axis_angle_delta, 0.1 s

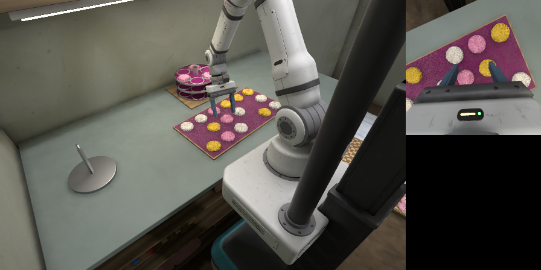R 408 -27 890, -40 12 -91, 28 96 0, 72. Base. Camera -183 499 1469, 61 -42 -67, -60 -80 -4

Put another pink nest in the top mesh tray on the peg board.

position: -4.5 2.1 -1.2; rotation: 0.09 0.00 -1.00 4.8
